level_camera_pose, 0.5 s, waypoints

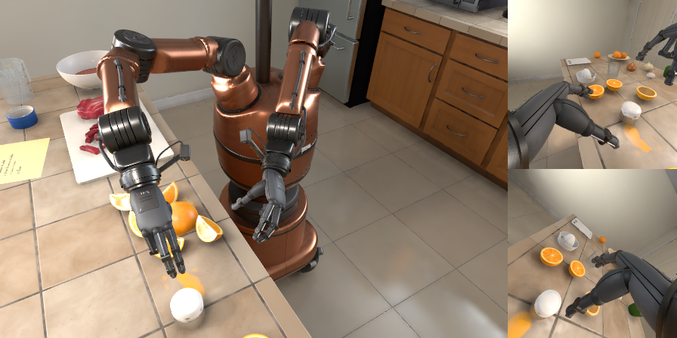R -137 490 384, 18 97 -16, 31 -21 -93, 81, tips 13 -11 103, 20 89 104, 5 90 105, -9 34 56. L -14 539 496, -67 63 -40, -49 3 87, 81, tips 13 11 103, 20 -89 104, 5 -89 105, -9 -34 56. Camera 694, 0 63 77, 100 0 0
R466622346518597484531479407081t500500500i500500500m500500500r500500500 L496635374433563460451503587081t500500500i500500500m500500500r500500500

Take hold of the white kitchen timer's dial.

R465645345518598491532485406081 L496653374
